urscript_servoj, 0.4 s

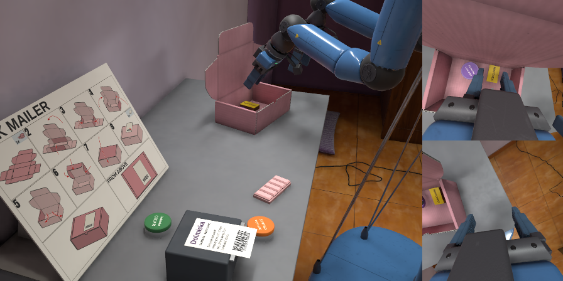R joints -16 1 110 -4 -96 15, 477 -117 122, 26 0 -97, 0 -100 1, 84. L joints -22 2 100 -13 -72 25, 541 81 104, 54 2 -84, 4 -100 1, 40. Torso joints 739. Base. Camera -113 1183 575, 52 -71 -47, -80 -60 1
servoj([-0.2861, 0.0170, 1.9130, -0.0773, -1.6814, 0.2649]) # right
rq_move(27) # right
servoj([-0.3864, 0.0322, 1.7489, -0.2308, -1.2582, 0.4373]) # left
rq_move(147) # left
set_torso([0.739])
set_base([0.000, 0.000, 0.0000])

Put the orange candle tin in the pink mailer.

servoj([-0.2621, -0.0624, 1.8798, -0.2654, -1.3358, 0.5758]) # left
rq_move(26) # left
